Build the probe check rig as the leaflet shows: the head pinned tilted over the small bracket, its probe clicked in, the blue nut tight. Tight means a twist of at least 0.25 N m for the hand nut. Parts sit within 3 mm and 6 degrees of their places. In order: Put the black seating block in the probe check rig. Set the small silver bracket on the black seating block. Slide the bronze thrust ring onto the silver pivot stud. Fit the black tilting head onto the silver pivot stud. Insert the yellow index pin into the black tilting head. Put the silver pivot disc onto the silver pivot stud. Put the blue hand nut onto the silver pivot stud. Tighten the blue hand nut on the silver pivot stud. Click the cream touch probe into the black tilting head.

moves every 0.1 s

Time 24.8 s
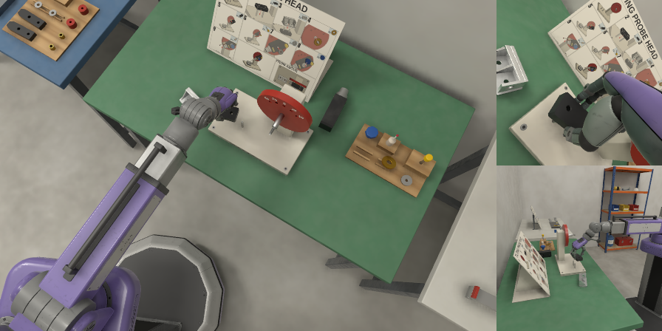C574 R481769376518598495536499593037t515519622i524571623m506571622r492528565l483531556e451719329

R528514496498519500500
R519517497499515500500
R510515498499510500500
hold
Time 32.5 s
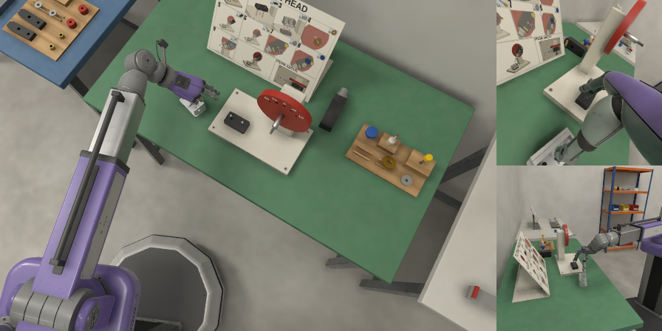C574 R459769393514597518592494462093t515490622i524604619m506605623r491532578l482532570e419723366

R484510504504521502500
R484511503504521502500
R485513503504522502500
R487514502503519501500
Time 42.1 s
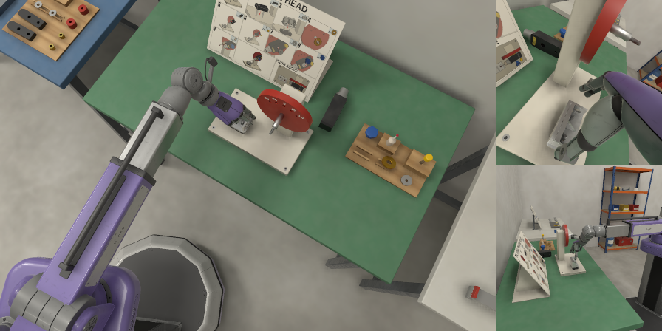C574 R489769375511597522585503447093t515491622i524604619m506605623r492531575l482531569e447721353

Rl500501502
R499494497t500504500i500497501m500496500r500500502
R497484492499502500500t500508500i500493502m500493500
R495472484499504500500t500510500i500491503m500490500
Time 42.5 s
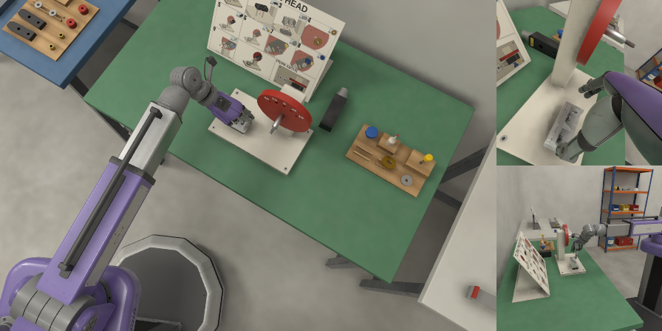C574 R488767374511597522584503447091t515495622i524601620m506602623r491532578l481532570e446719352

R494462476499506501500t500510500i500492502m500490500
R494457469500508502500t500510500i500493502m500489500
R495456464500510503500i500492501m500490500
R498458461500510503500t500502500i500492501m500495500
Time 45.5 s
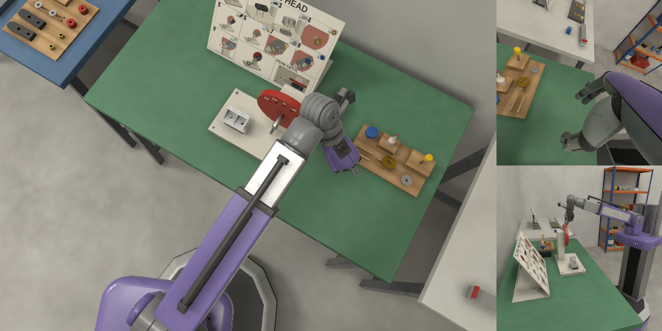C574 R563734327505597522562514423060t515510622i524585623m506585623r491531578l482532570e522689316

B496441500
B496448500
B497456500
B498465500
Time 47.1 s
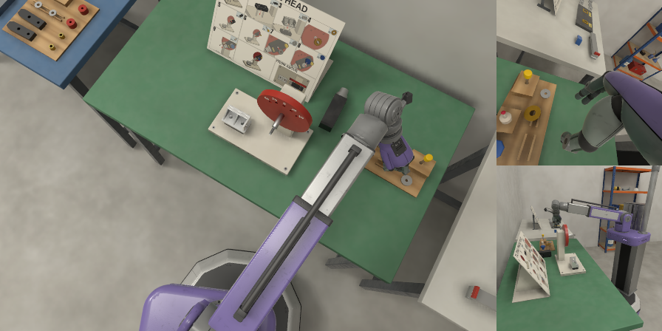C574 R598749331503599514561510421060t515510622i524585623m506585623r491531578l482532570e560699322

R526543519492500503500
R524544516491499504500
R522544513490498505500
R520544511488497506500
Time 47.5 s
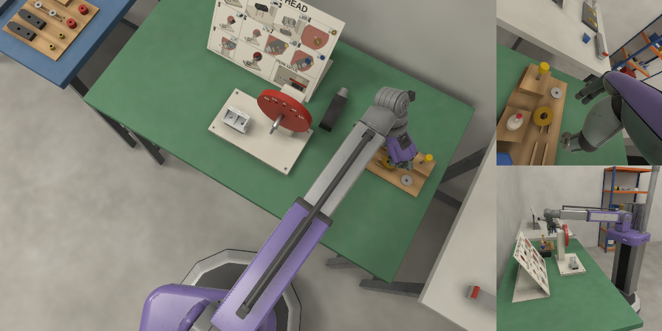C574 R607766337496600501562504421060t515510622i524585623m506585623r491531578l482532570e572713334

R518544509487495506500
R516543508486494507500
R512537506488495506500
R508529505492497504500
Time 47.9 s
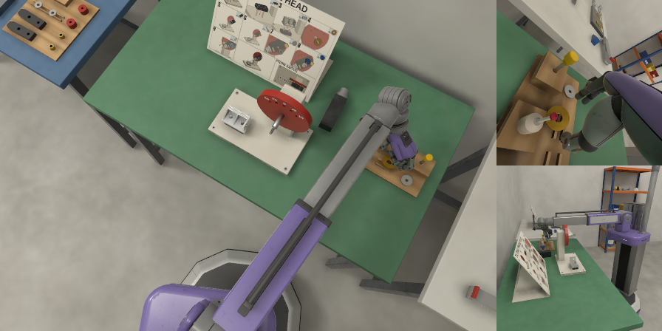C574 R613781339488598484567496425060t515510622i524585623m506585623r491531578l482532570e581730345

R503516502
R501507500499499500500
hold
hold
hold
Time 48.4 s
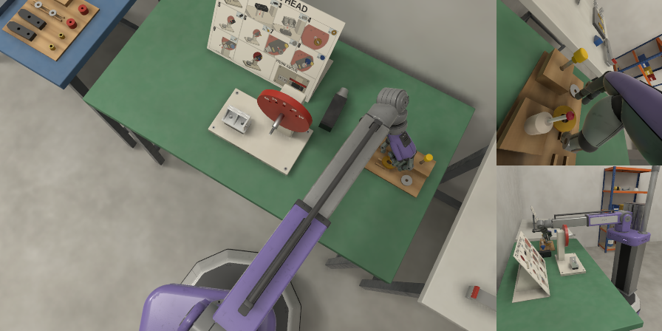C574 R613785339487598482568495426060t515510622i524585623m506585623r491531578l482532570e583734347

R498504498t500504500i500498500m500497500
R497509496t500505499i500499500m500498500
R497514497t500516497i500494500m500493499r500500497l501500498
R499514499t499501500i500499500m500499500r500500499l500500501
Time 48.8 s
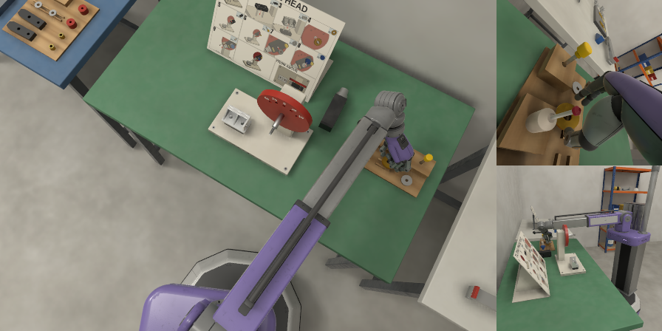C574 R613787339488598482567495426050t515517621i524582623m506581622r491531578l482532569e582737346

R501513500t500502500i500498500m500497500l500500501
R501509500t501511498i499493500m500492499r500499497l501500498
R501505500t500497500i500501500m500501500r500500501l500501501
Rt500492501i500502500m500504501r500500501
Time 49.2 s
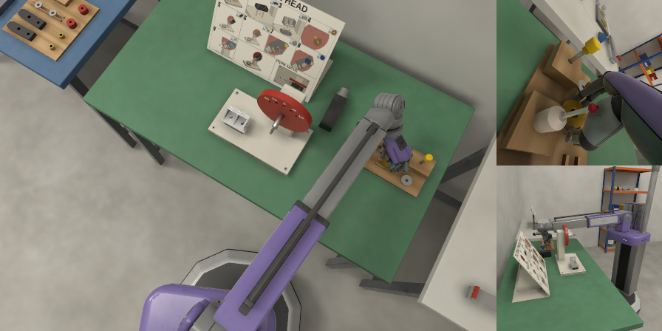C574 R613791339487598482567495426043t515520621i523580623m506578622r492531577l482532568e582740346

Rt500491501m500505501
Rt500496501
Rt500499500m500501500
Rt500503500m500496500
Rt500505500i500498500m500495500
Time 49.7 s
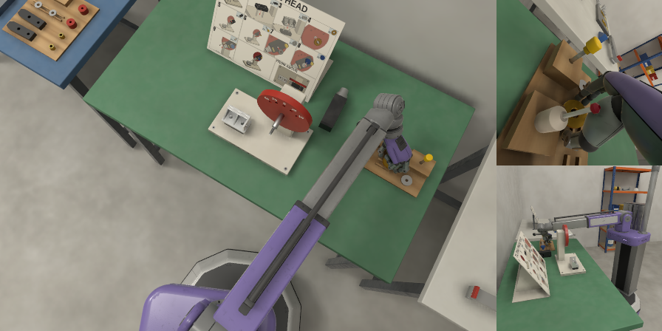C574 R613792339487598482567495426053t515514622i523581623m506581623r492531578l481533570e582741346

Rm500494500
Rm500494500
Ri500499500m500494500
Rt500501500i500499500m500494500
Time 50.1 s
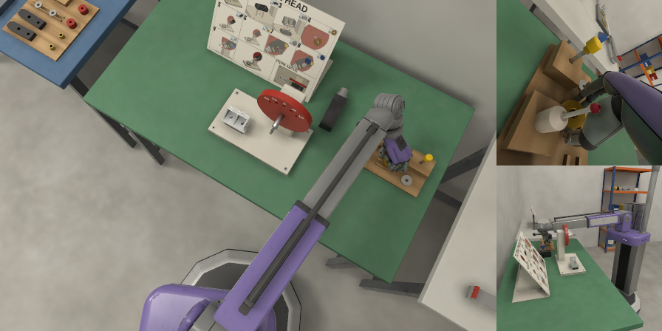C574 R613792339487598482567495426045t515517622i523579623m506575623r492531578l481533570e582741346

Rt500497500i500498500m500500499
hold
hold
Ri500497500
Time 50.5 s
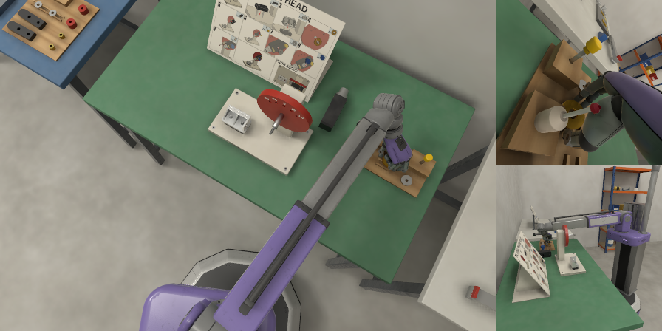C574 R613792339487598482567495426046t515515622i523578623m506574622r492531578l481533570e582741346

Ri500494500
Ri500492500
Rt500503500i500497500
Rt502521496i499491498m500492498r500500497l501499499
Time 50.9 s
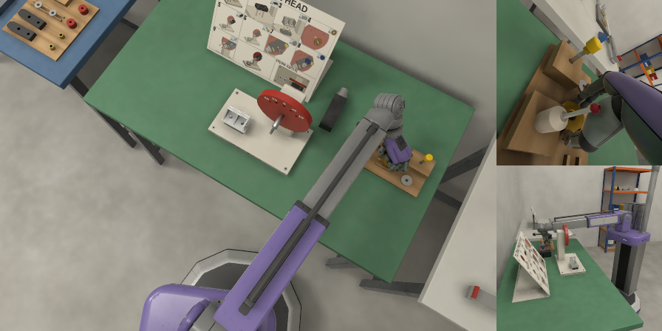C574 R613792339487598482567495426044t515514622i524573623m506574622r492531578l482533570e582741346

Rt504537488i498483496m500484495r500499496l501499496
Rt505545481i497474493m499480492r500499496l502499496
Rt505542482i497473493m499482493r500499496l502500496
Rt505535487i497473494m500487496r500499496l502500496
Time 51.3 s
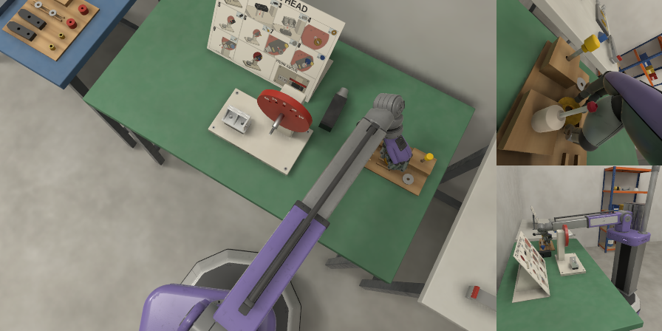C574 R613792339488598482567495426031t518523621i523575623m505562619r492530574l483531565e582740346

Rt502532488m501493498r500499496l501499496
Rt500535486i498469492r500499496l501499496
Rt501538483i497467491m500494498r500499496l500499496
Rt500532487i497473493m500495498
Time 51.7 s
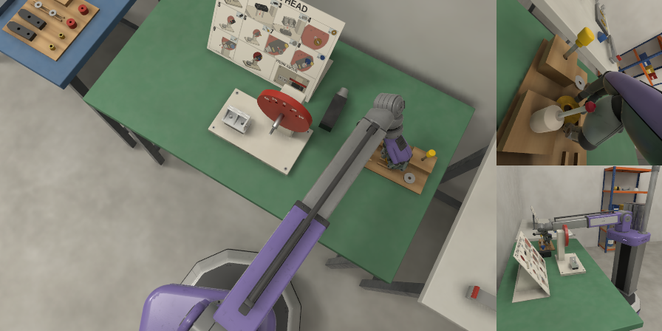C574 R613792339488598482567495426030t518523621i522575623m506562619r492529569l483530560e582740346

Rt500513497i499490499m500498500r500500501l500500501
R500499500t499498500i502500500m500502500
Rt499496500i502501500m500504501r500501502
Rt499496500i501500500l500500501
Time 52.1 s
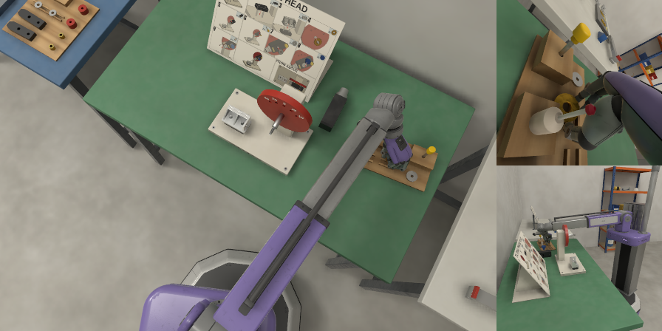C574 R613792339488598482567495426032t518523621i523578623m506562619r492529571l483530561e582740346

Ri500501500m500502500
Rt500496501i500502500m500503501
Rt499494501i500504500m500509502r500500502l500500503
R499499499t498492500i500506499m500514502r500501503l500501505
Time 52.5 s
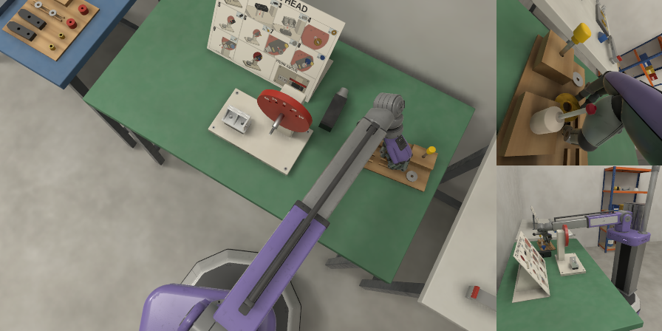C574 R613792339487598482567495426043t518517622i523581623m506569621r492529573l483530563e582740346

Rt498492500i500506499m500516502l500501505
Ri500503500r499501503l499501505
Rt499498500i501500500m500506501r499501503l499502504
Ri500499500l500501503
Ri500499500m500502500l500501502
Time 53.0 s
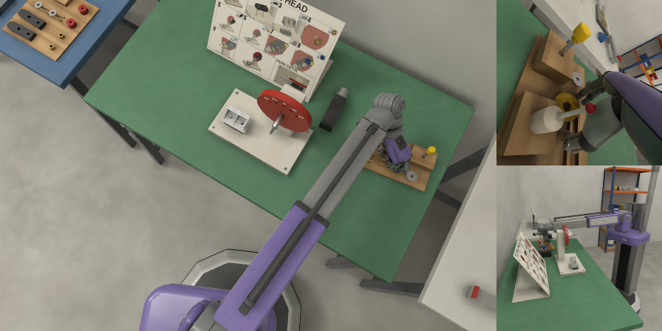C574 R613792339487598482567495426057t516511621i524584623m506583623r491531578l482532569e582740346

R500498499l500500502
R500497499
R500496499
R500494499t500500501
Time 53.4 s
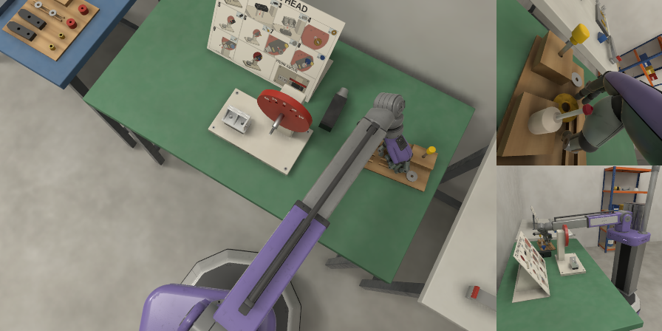C574 R613791339487598482567495426058t515511621i524584623m506584622r491531578l482532570e582740346

R500491500
R500486500504497498500
R501484500509493496500
R502486499512490495500
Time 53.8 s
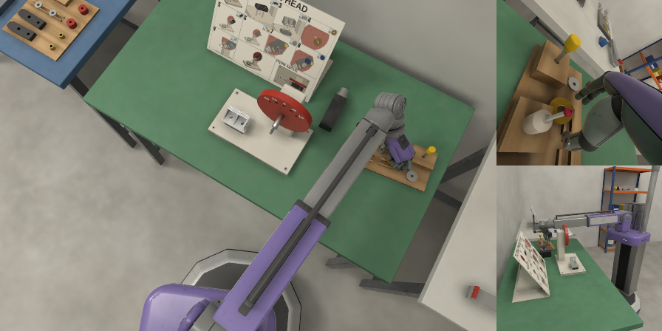C574 R613787340490599486570497429058t515511622i524584623m506584622r491531578l482532570e581735344

R503491499513490495500
R503495499511492495500
R502497499509494496500
R501498499505496497500
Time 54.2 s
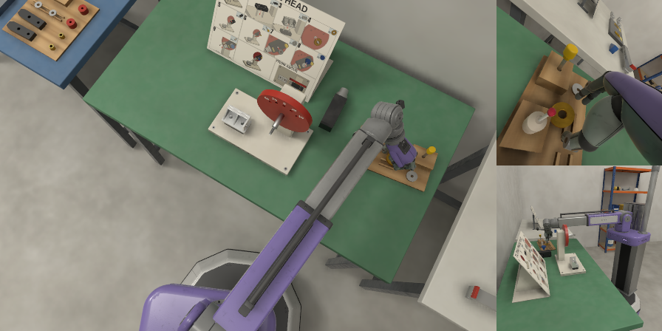C574 R615785340497600500578502437058t515511622i524584623m506584622r491531578l482532570e576732335

hold
hold
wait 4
R499500499
hold
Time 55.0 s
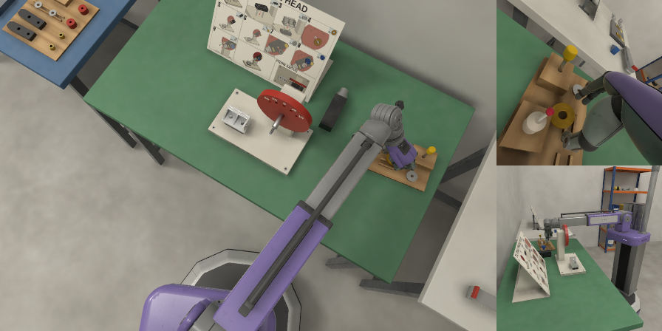C574 R615785340499600501579502438058t515511622i524584623m506584622r491531578l482532570e576732334

hold
R500499499
hold
Rt500499500i500501500
Rt500495500i499505499m500491498
Rt500488501i496512498m499473490
Rt499483500i494516497m500461476
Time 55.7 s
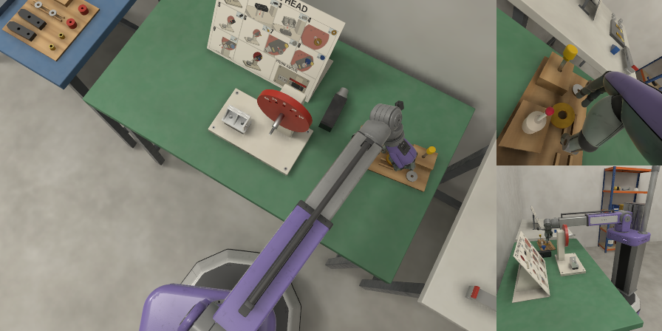C574 R615785340499600501579502438060t515506623i522590622m505572619r491531578l482532570e576732334

Rt500484499i494513496m501466471
Rm502480477
Ri498503499
Rm500497494
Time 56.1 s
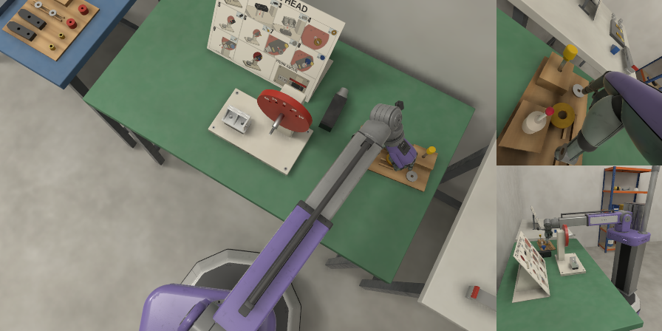C574 R615785340499600501579502438065t515490622i516603619m506537590r491531578l482532570e576732334

hold
R500496499t500504500i500497501
R500490499500498500500t500507500i500494502
R501491499500496499500t500510500i500492502
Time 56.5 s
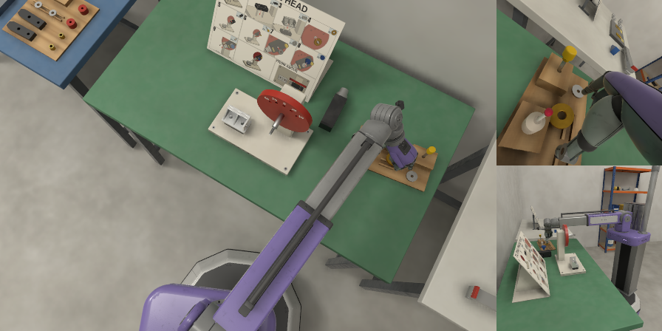C574 R615783340499600501579502439059t515494622i516600620m506536587r491531578l482532570e576731333

R503502499500493498500t500510500i500491502
R503513500500493497500t500509497i499491498
R502517501500495497500t500511489i499491493
R501513502t500510487i500492490
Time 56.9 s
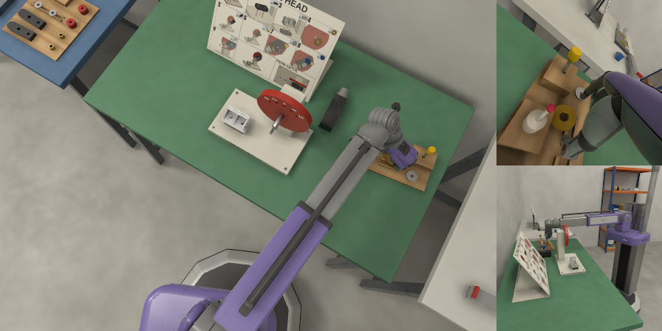C574 R616786340501600501583500445043t515505620i515589620m506536587r491531578l482532570e574734332

R500507501500499499500t500508489
Ri500496493
Rt500503499i500497500
Rt501508498i501491498m500499497r500499497l501500498
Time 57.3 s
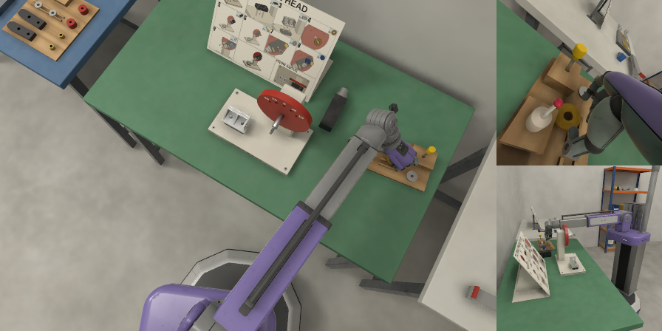C574 R616788340502600501584499446028t516516607i515581610m506536587r491531578l482532570e574736332

Rt500500499i500499498m500499500r501500500l500501501
R500501499t500503499i500497498m500500499r500500499l501500500
R500504500t500496501i500503498m500501501r500500501l500501502
R500506500i500502498m500501501
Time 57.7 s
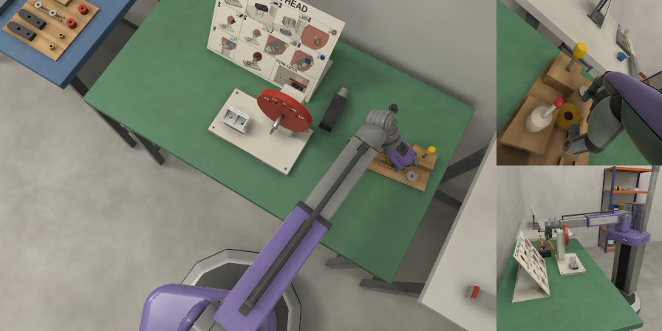C574 R616789340502600501584499446023t516518607i516578608m506536586r491531578l482532570e574737332

R500506500t500497500
R500505500
R500505500501499499500
R501505501
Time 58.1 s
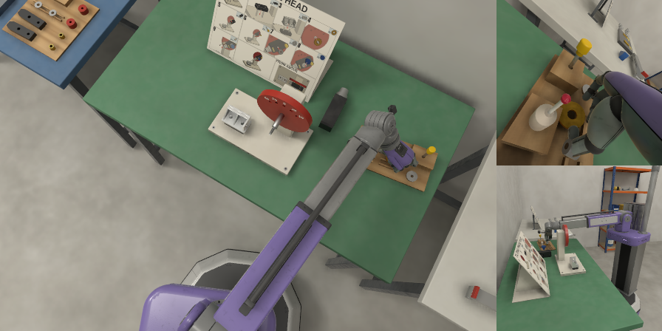C574 R616791341502600501584499446027t516516607i516580606m506536587r491531578l482533570e574739332

R501505501
R501506501
R500506500
R500505500
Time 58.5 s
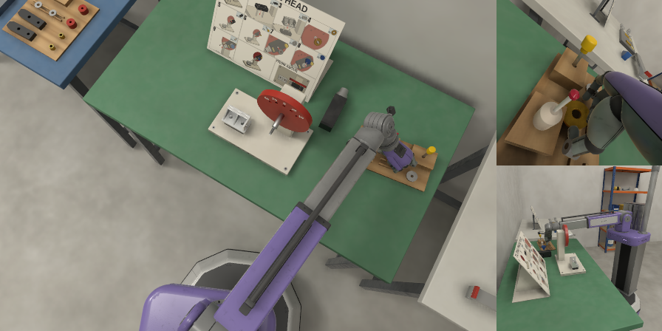C574 R617794341503600502585498447027t516516607i516580606m506537587r491531578l482533570e574741332

hold
hold
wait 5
Rt500502499i500498499
R500500500t501505498i501495499
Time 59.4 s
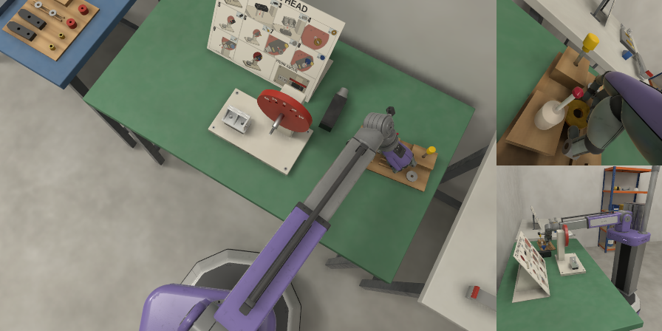C574 R617795341503600502585498447027t516516607i516580606m506537587r491531578l482533570e574742332

hold
Rt500499500
Rt500501500i500498499r500500499
Rt500504499i501495498m500499498r500500497l501499498
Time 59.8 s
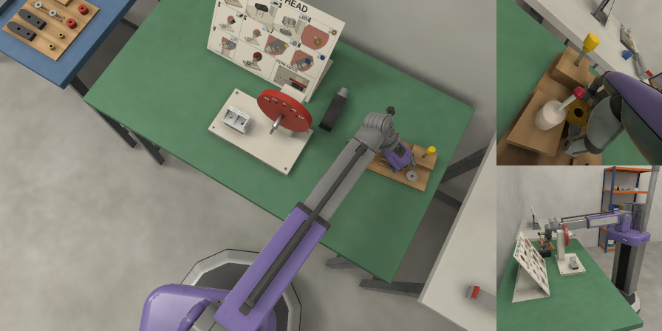C574 R617795341503600502585498447022t517519606i517576606m506536587r491531578l482533570e574742333

R499500499t500505499m500498496r500499496l501499496
Rt500505499i500496499m500498496r500499496
Rt500506499i500495499m500498496r500499496l502499496
Rm500498496r500499496l502500496
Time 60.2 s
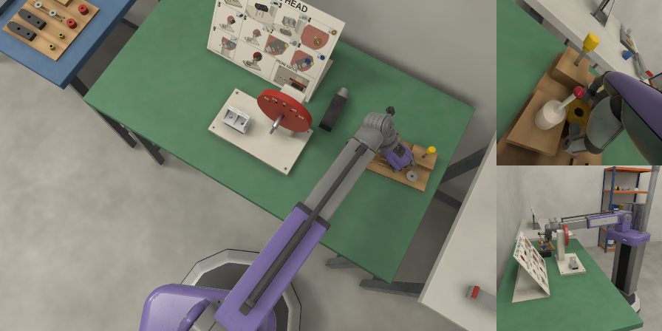C574 R617795341503600502585498447019t517520606i517574604m506534582r492530574l482531566e574742333

Rt501507498i501494498m500499496r500499496l502500496
Rt500507498m501499496r500499496l501500496
Rm501499496r500499496l500499496
R500498499m500499496r500499496l500500497
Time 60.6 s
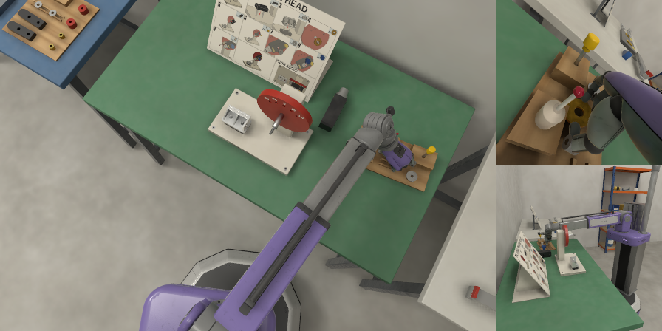C574 R617795341503600502585498447018t517521605i517575604m507533577r492529570l483531560e574742333

R500495499m500499496r500499496l500500497
R500482500500497499500m500500496r500500496
R499464503501491496500
R497454505501486493500
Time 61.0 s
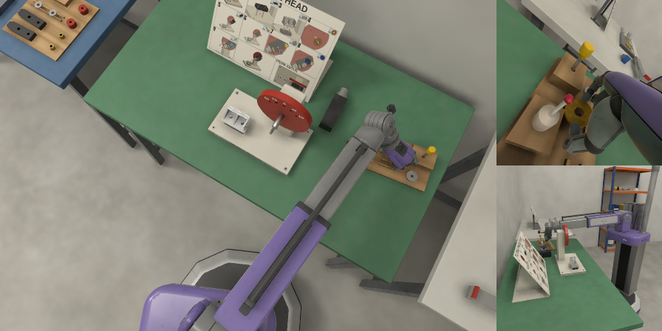C574 R617789342505600502587497451018t516521606i517575604m507532572r492528566l483531557e573737332

R494453507501482492500m500500498r500500497
R491459508500481492500
R488461510500479492500
R485464511500479492500
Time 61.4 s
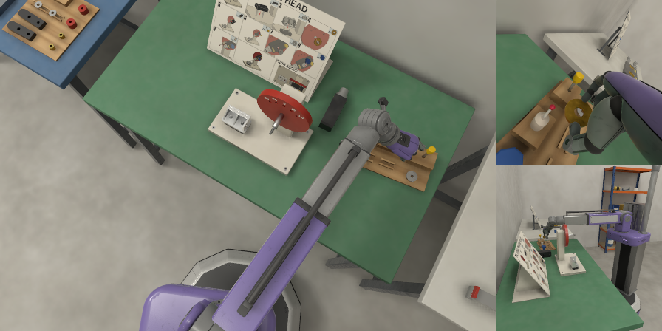C574 R615773345514599504596488473018t516521606i517575604m507532570r492528564l483531557e565726327

R483465511500479492500
R480466511500480492500
R478466511499480493500
R475467511499479493500
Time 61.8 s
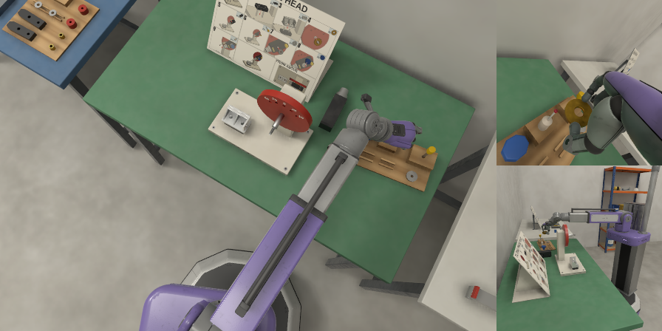C574 R608760350522597508597478500018t516521606i517575604m507532570r492528564l483531557e555718322

R473467510498479493500
R470468511498479493500
R468468511498480493500
R467470511498480493500
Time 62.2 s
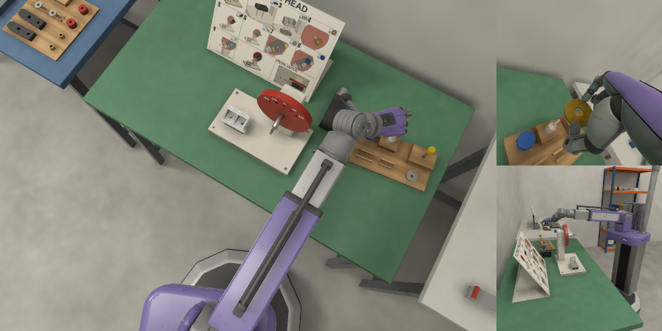C574 R597747355528595512591469527018t516521606i517575604m507532570r492528564l483531557e545711317

R464470510497480493500
R463471510497479493500
R460472510497479494500
R463476508497481494500
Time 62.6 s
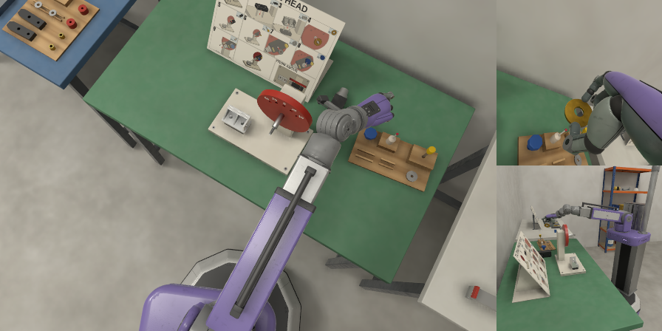C574 R583736359533593516577463551018t516521606i517575604m507532570r492528564l483531557e535704312

R470481506497486495500
R481488504498491497500
R491494502499495499500
hold
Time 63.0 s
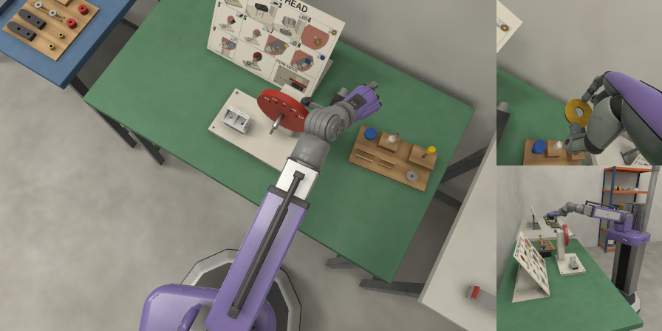C574 R575731362536592518568461563018t516521606i517575604m507532570r492528564l483531557e529700310

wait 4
R500500499
hold
hold
hold
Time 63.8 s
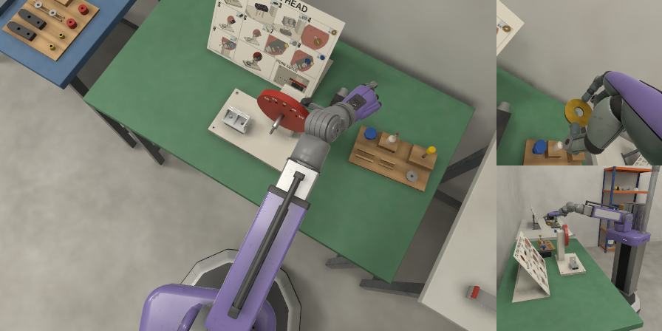C574 R575731362536592518567461563018t516521606i517575604m507532570r492528564l483531557e530701310

B498497500
B494490500
B488480500
B481470500
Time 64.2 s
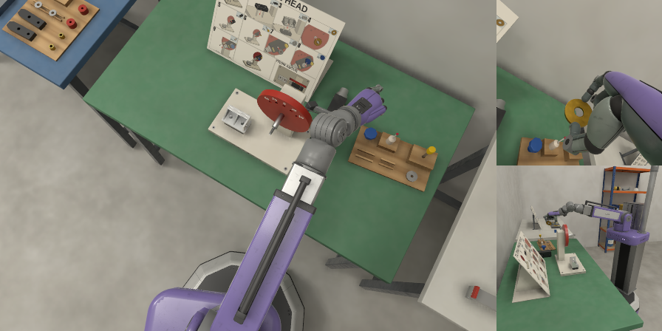C574 R579731358536592518567461563018t516521606i517575604m507532570r492528564l483531557e533701307

B475462500
B470454500
B468449500
B466447500
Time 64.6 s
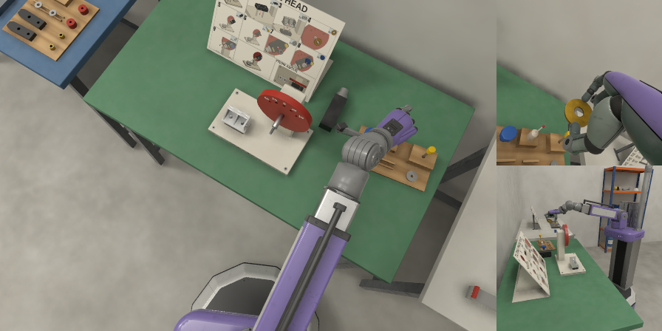C574 R597731343536592518567461563018t516521606i517575604m507532570r492528564l483531557e550700293

B465446501
B466448501
B470453500
B474459500
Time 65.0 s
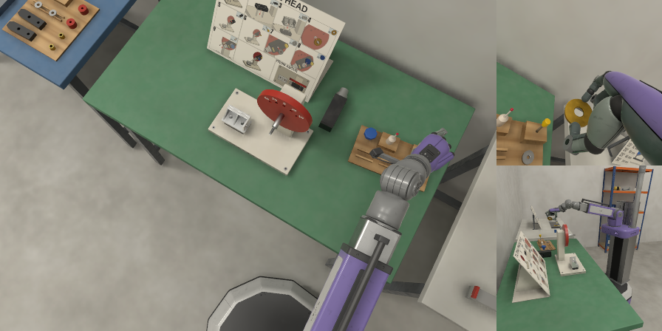C574 R616731327535592518567461563018t516521606i517575604m507532570r492528564l483531557e569701277

B479466500
B485476500
B492487500
hold
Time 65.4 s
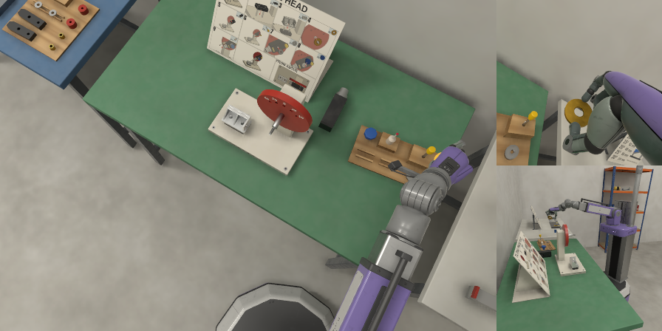C574 R624731321535592518567462563018t516521606i517575604m507532570r492528564l483531557e578701270

hold
hold
hold
R499499500500499500500
